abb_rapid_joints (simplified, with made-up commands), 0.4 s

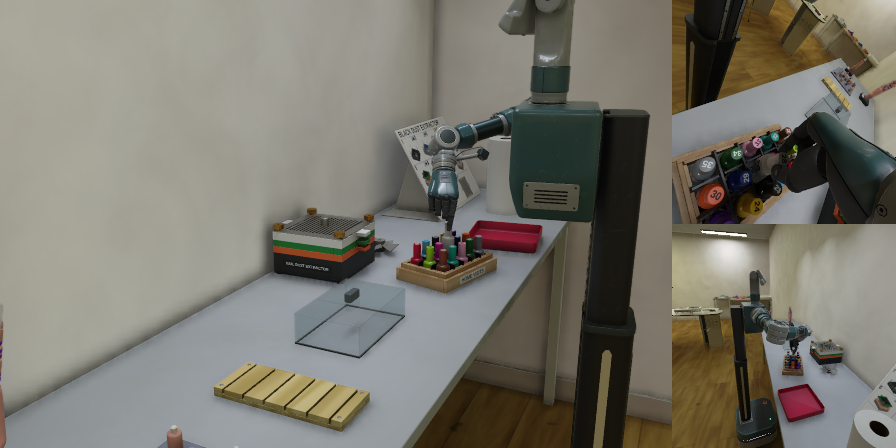R joints 49 93 -64 131 119 -64 -77, 285 -231 1027, 1 0 -100, -23 97 0, 6, tips 15 31 124, 16 60 125, 6 45 63, -11 43 56, -22 42 51. Torso joints 787. Base. Camera -6 1419 1488, 33 -91 -27, -94 -34 -2
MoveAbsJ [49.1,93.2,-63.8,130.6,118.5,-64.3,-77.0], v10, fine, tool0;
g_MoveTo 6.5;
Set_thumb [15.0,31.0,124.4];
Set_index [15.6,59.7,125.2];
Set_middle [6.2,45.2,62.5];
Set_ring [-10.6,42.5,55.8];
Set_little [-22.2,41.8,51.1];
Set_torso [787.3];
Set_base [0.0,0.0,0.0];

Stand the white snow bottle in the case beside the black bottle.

MoveAbsJ [46.6,91.8,-65.9,129.2,115.6,-61.8,-78.4], v80, fine, tool0;
g_MoveTo 0.0;
Set_thumb [15.9,46.2,119.4];
Set_index [17.6,45.7,120.3];
Set_middle [6.1,45.2,62.4];
Set_ring [-10.8,42.7,55.5];
Set_little [-21.4,41.0,50.9];
